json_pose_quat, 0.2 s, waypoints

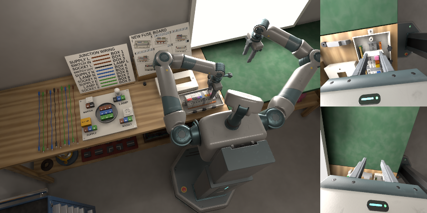R 565 -332 238, 0 0 -100, -100 -7 0, 56. L 426 -70 86, 0 1 -100, -100 -7 0, 44. Base. Camera -301 381 1408, 46 -6 -88, -18 -98 -3
{"right": {"position": [0.565, -0.332, 0.238], "rotation": [0.001, 0.731, -0.683, 0.002], "gripper": 0.056}, "left": {"position": [0.426, -0.070, 0.086], "rotation": [0.002, -0.731, 0.683, 0.003], "gripper": 0.044}, "base": [0.000, 0.000, 0.000]}

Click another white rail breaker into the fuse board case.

{"right": {"position": [0.564, -0.332, 0.238], "rotation": [0.002, 0.731, -0.683, 0.002]}, "left": {"position": [0.426, -0.070, 0.073], "rotation": [0.002, -0.730, 0.683, 0.004], "gripper": 0.034}}
